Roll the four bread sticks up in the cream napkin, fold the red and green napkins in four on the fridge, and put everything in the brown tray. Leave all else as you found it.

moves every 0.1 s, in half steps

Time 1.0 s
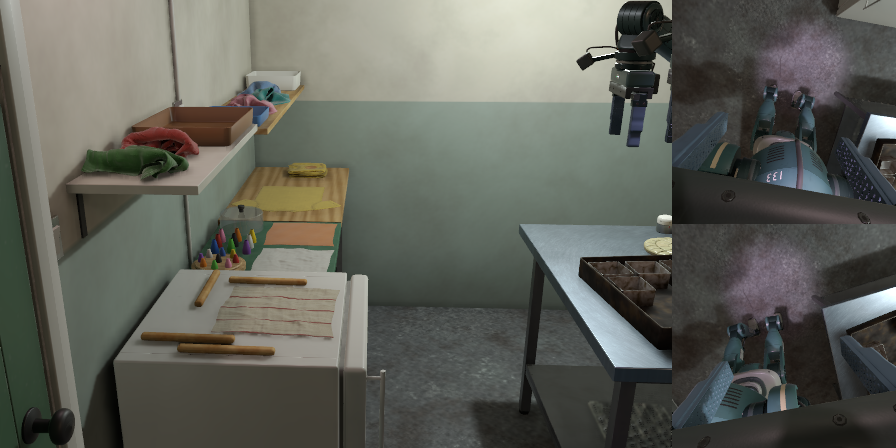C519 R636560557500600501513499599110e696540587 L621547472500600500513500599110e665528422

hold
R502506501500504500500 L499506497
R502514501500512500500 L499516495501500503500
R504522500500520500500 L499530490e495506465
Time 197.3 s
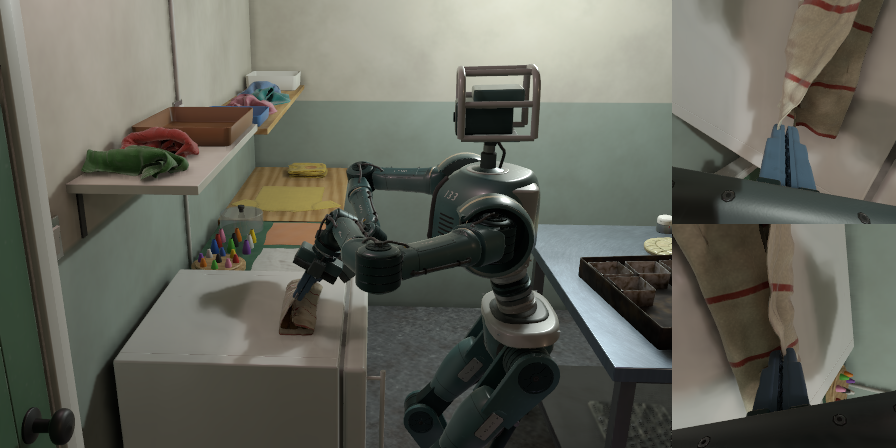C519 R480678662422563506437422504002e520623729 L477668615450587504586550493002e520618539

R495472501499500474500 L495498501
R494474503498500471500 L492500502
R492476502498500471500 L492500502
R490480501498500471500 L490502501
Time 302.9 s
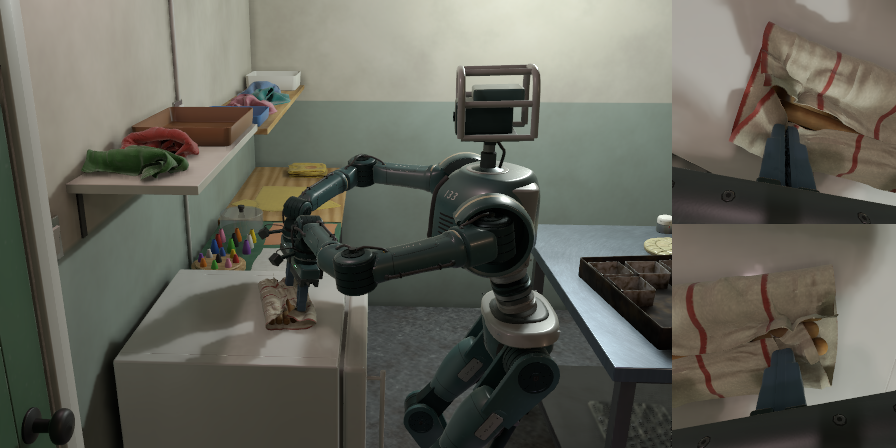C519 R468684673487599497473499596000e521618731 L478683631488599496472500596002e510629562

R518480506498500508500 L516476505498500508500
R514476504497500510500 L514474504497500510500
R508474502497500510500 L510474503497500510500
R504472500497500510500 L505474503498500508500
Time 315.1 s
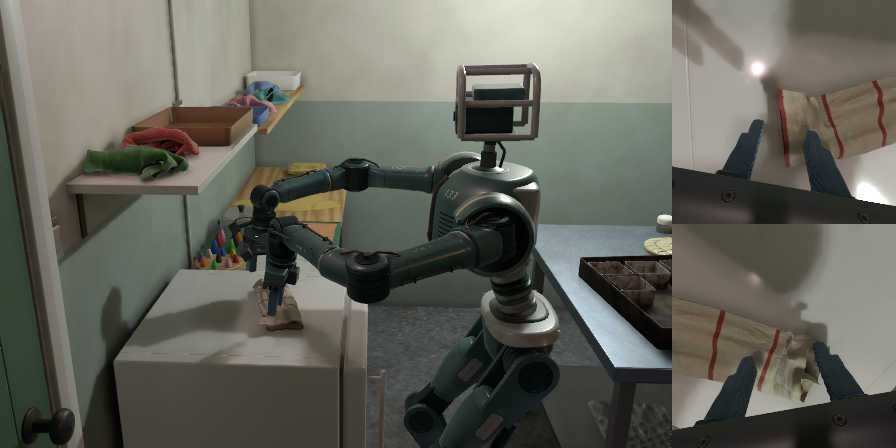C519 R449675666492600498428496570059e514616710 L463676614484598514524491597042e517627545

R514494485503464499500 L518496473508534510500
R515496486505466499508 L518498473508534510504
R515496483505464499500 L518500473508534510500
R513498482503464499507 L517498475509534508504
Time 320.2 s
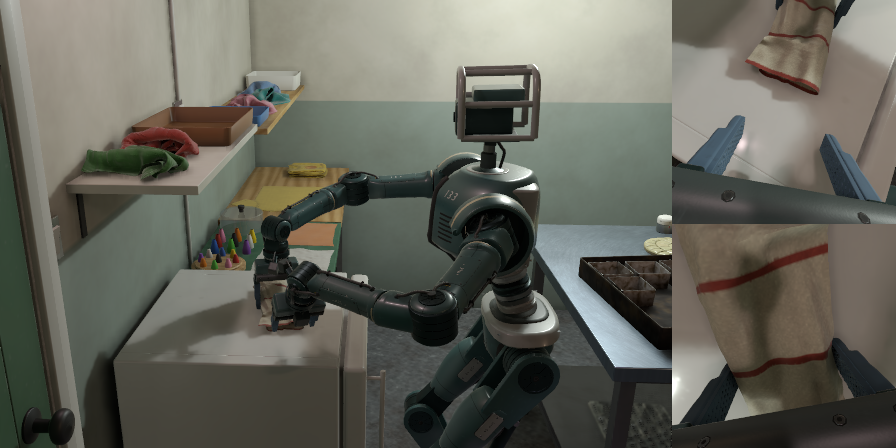C519 R460691652499600501402499479089e513624704 L475677597483579559596500528078e544633518

R500500500500500500497
R500500500500500500496
hold
hold
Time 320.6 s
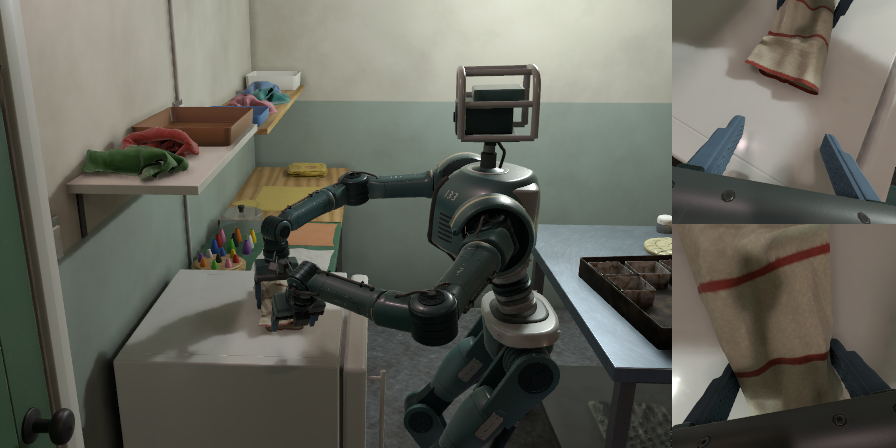C519 R460691652499600501402499479085e513624704 L475677597483579559596500528078e544633518

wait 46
R500500500500500500497
R500500500500500500496
R500500500500500500509
R500500500500500500497
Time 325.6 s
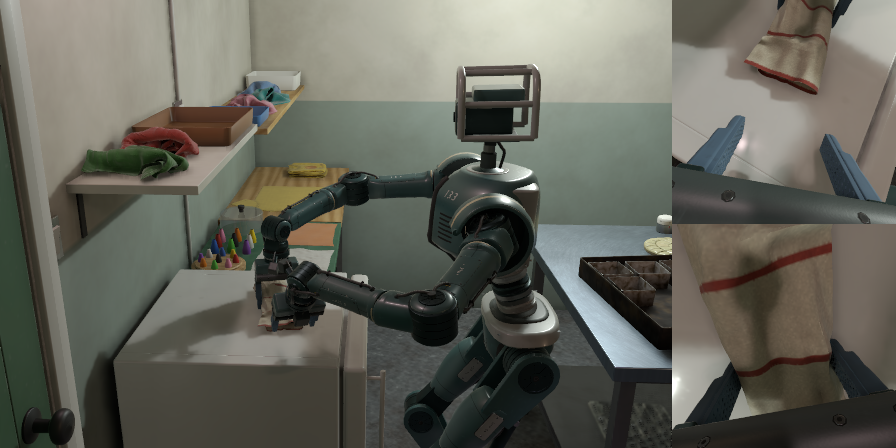C519 R460691652499600501402499479084e513624704 L475677597483579559596500528078e544633518

hold
hold
hold
hold
R500500500500500500497
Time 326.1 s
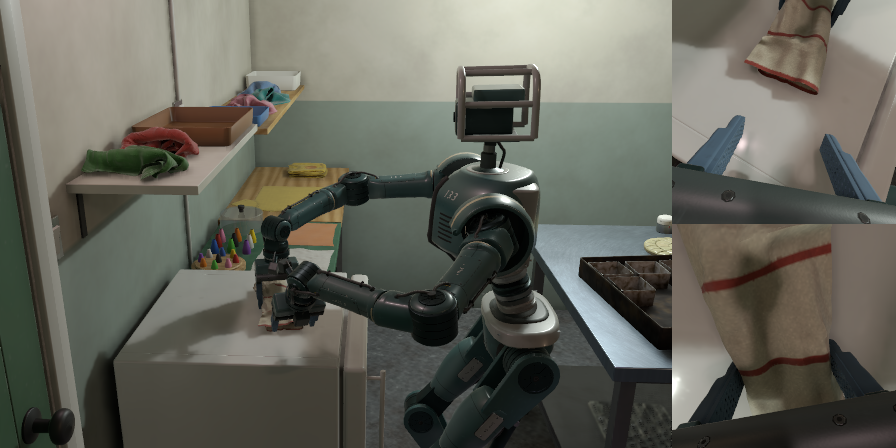C519 R460691652499600501402499479075e513624704 L475677597483579559596500528078e544633518

R500500500500500500496
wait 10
R500498500
R500494500
R500490500
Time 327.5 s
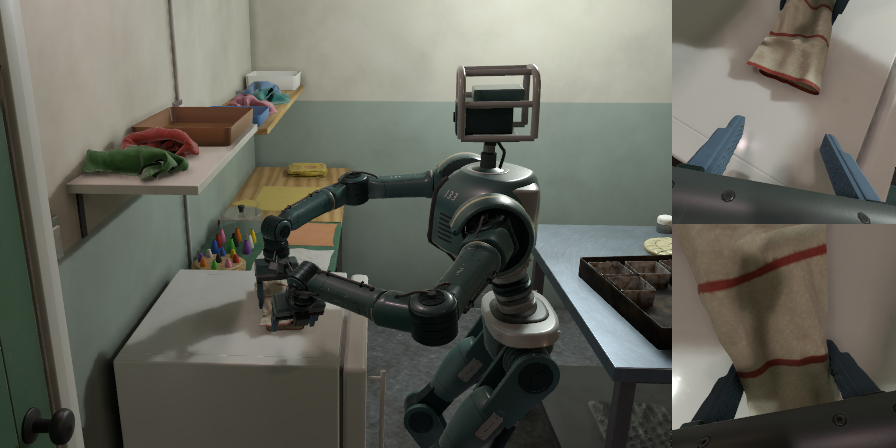C519 R460691652499600501402499479075e513624704 L475677597483579559596500528078e544633518

R500488500
R500488500
R500488500
R500486500
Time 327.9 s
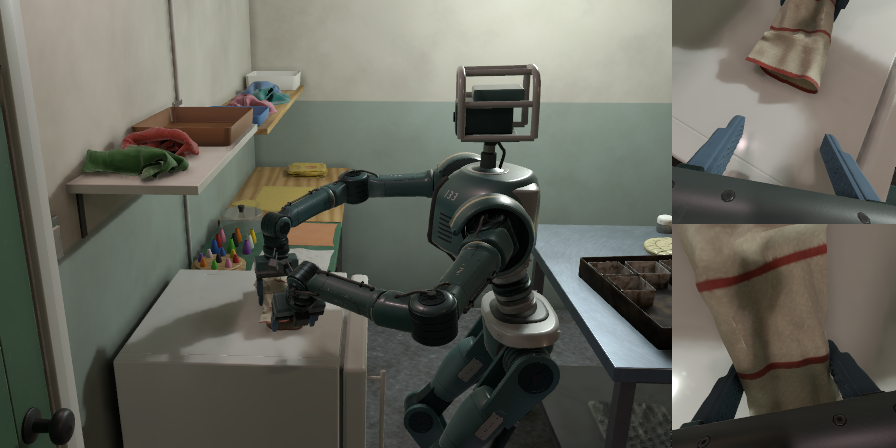C519 R460689652499600501402499479075e513623704 L475677597483579559596500528078e544633518

R500486500
R500488500
R500488500
R500490500
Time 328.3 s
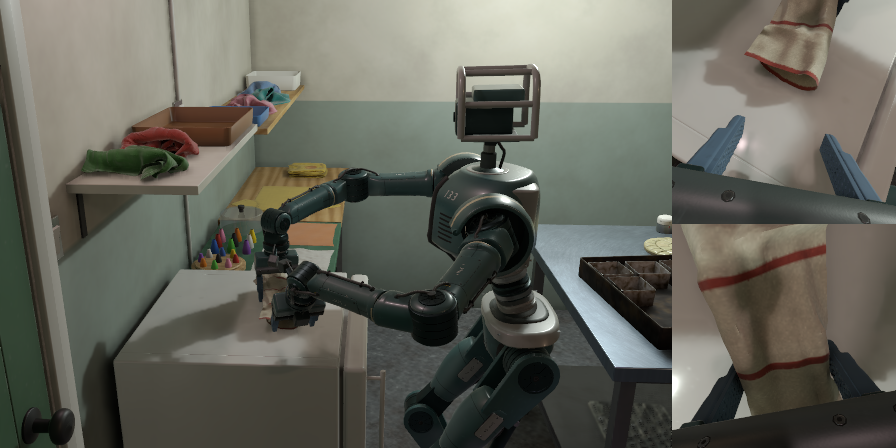C519 R460686652499600501402499479075e513622704 L475677597483579559596500528078e544633518

R500494500
hold
R500498500
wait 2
R500492500
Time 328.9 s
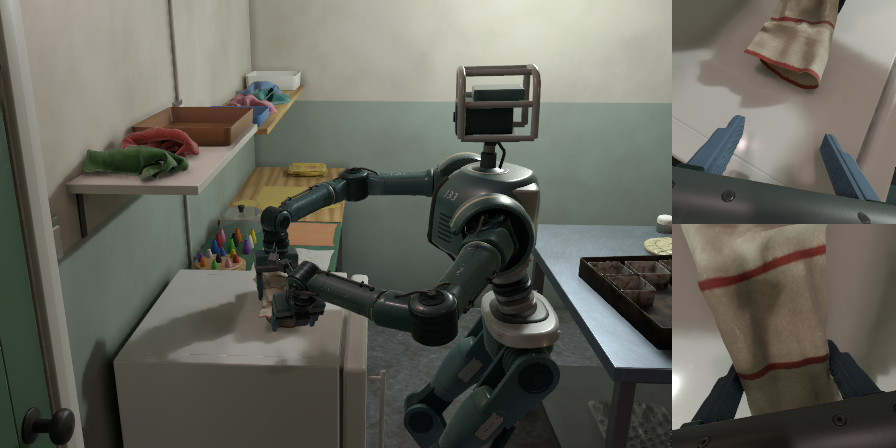C519 R460685652499600501402499479075e513621704 L475677597483579559596500528078e544633518

R500484500
R500476500
R500472500
R500470500e500478500 Le500500500
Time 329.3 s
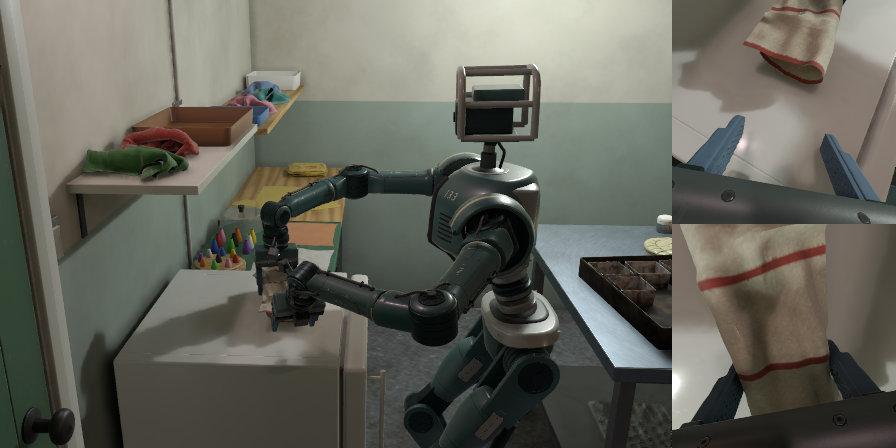C519 R460681652499600500402499479075e513619705 L475677597483579559596500528078e544633518

R502470501
R502470501
R500468500
R500470500
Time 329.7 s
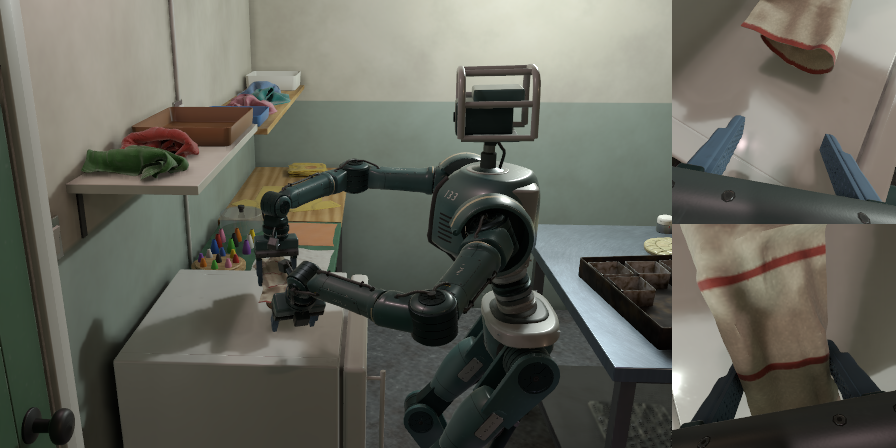C519 R460674652499600500402499479075e513615705 L475677597483579559596500528078e544633518

R500470500
R500476500
R500484500
hold
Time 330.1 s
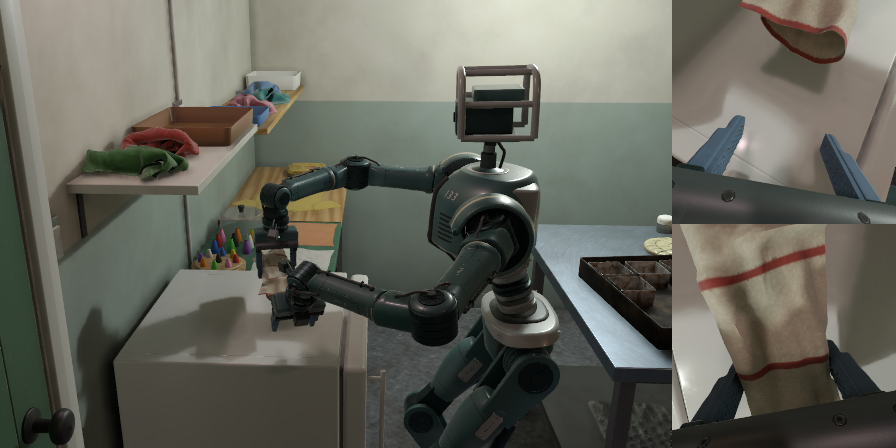C519 R460669652499600500402499479075e513613705 L475677597483579559596500528078e544633518

hold
hold
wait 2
R501498503500502500500 B500500502
R500498507 B500500503
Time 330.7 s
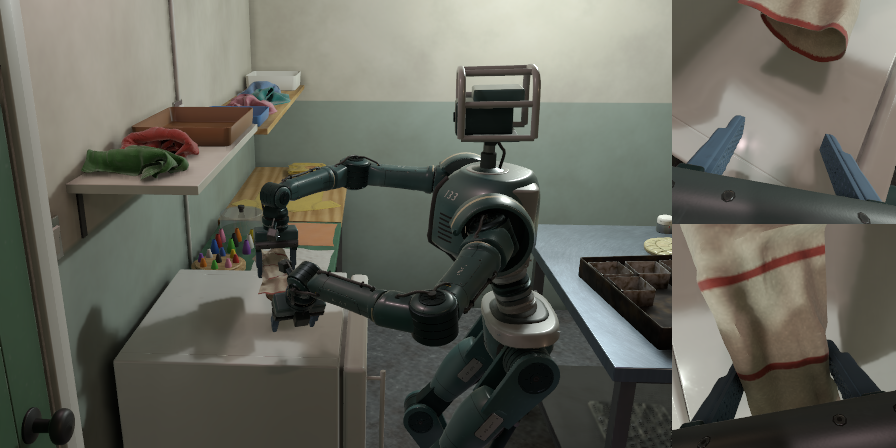C519 R460669652499600500402499480075e513613705 L475677596483579559596500528078e544633518

R501498510500502500500 B500500505
R502500513 B500500506
R501500514500502500500 B500500507
R502500517500504500500 B500500508
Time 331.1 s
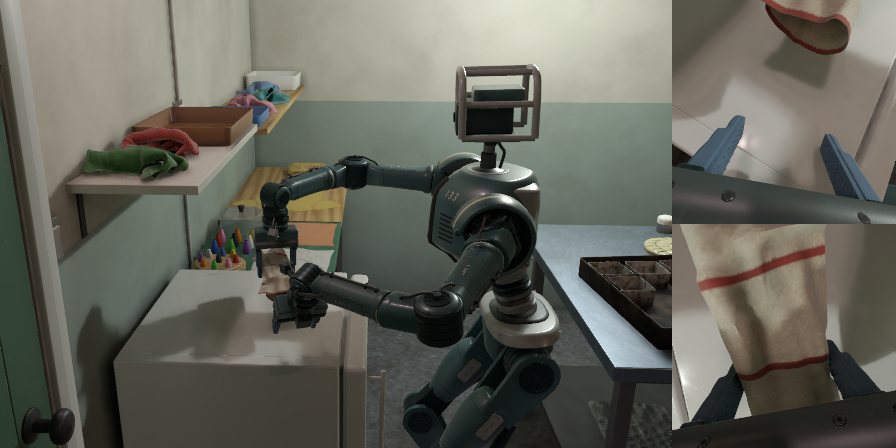C519 R460669653499600500402499479075e512613706 L476677594482579559595500530078e546633517

R502498520500504500500 B500500509
R502498520500504500500 B500500511
R502498524500506500500 B500500512
R504500525500506500500e505490524 B500500513
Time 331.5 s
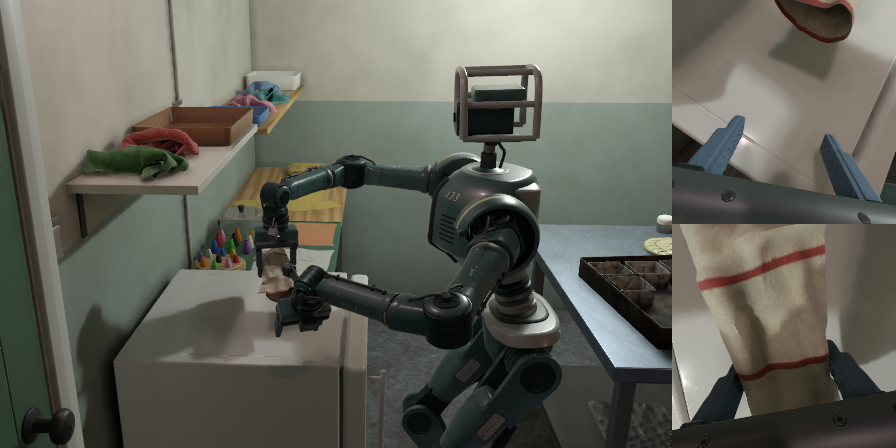C519 R460669653499600500402499480075e511613708 L478677590480579558594500533078e550633515

R502500529500506500500e503494523 B500500514
R503498530500506500500e504498525 B500500515
R504500533501506498500e508498530 B500500517
R503500534500506500500 B500500518
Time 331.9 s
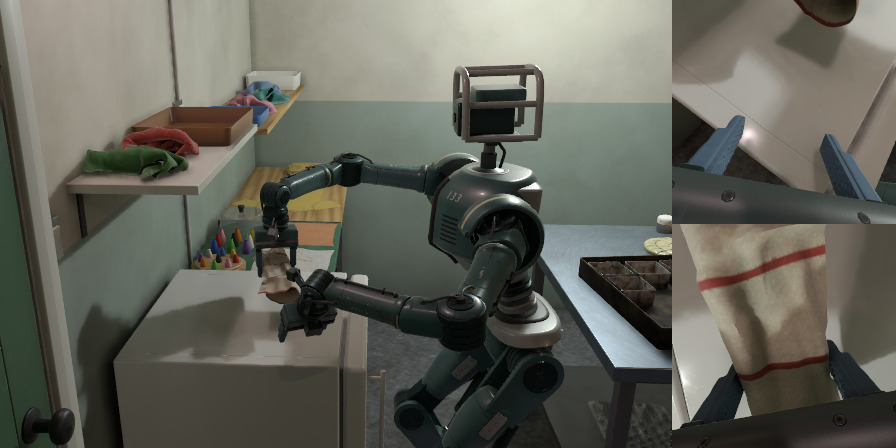C519 R460669653499600500402499479075e509612709 L480677584477579557593500537078e556633513

R505500535500508500500 B500500518
R506500538500508500500 B500500518
R505498540500508500500 B500500520
R504498541501508498500 B500500521
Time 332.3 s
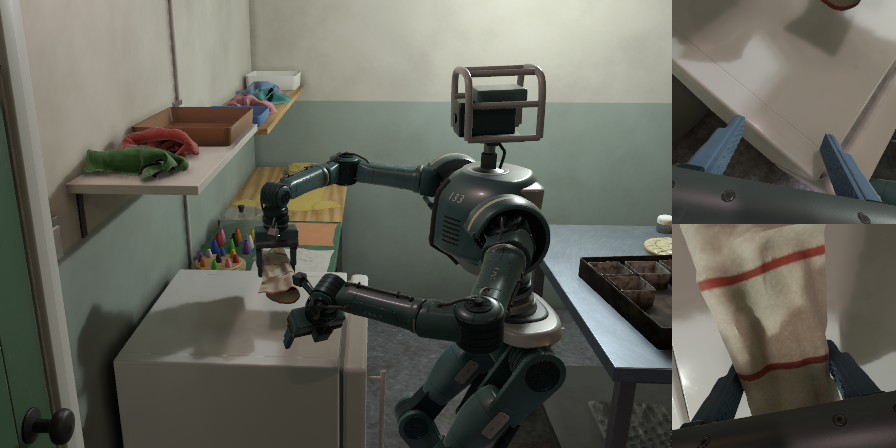C519 R460669653499600500402499480075e506612712 L483677577474579556590500543078e563633511

R504500541501508498500 B500500521
R505500542500510500500 B500500522
R506500545500510500500 B500500523
R506498545500510500500 B500500524
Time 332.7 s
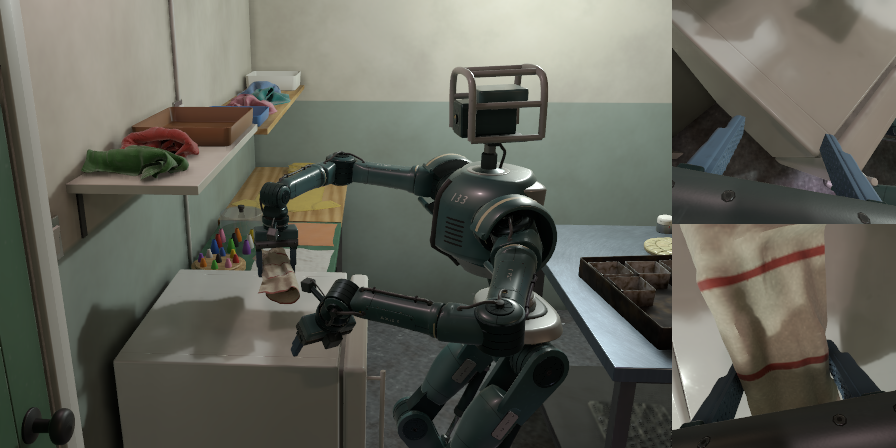C519 R460669653499600500402499480075e503612714 L488677569470579554587500549078e572633508

R505498547500510500500e513492540 B500500524
R505498547500510500500 B500500524
R505500547500508500500 B500500524
R507500548500508500500 B500500525
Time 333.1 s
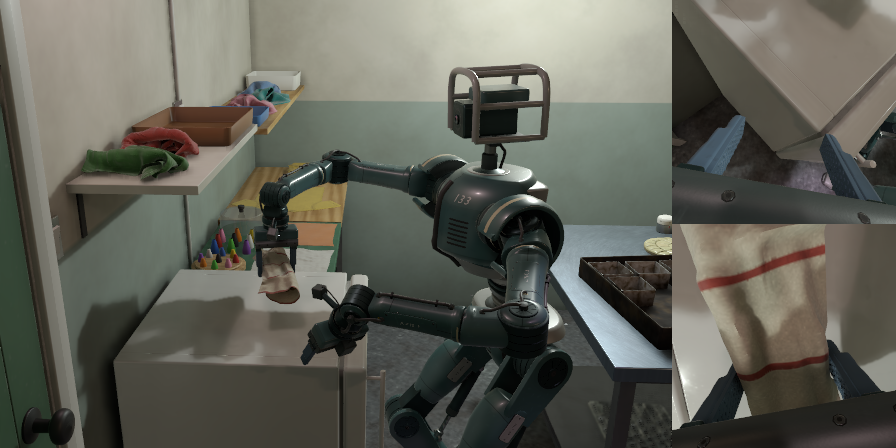C519 R460669653499600500402499479075e501612715 L493677561466579552584500555078e581633507

R506500550500510500500 B500500525
R506498550500510500500 B500500525
R506498550500510500500 B500500525
R506498550500510500500 B500500525
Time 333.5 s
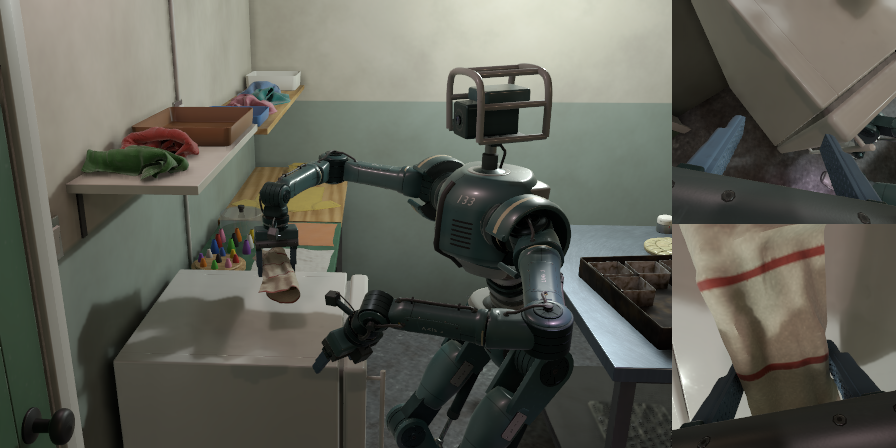C519 R461669653499600500402499480075e498612717 L499677554462579549579500561078e591633506

R506500550501512498500 B500500525
R506500550501510498500 B500500525
R505500547500510500500e520496542 B500500525
R505498547502510501500 B500500525
